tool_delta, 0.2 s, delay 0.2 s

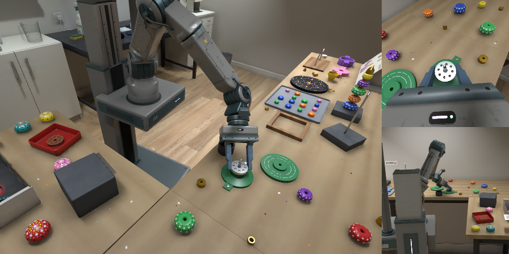R 174 485 459, 3 66 -75, -100 0 -3, 50. Camera 525, 3 60 80, 100 -6 0

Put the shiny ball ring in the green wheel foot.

R501500499499500499522
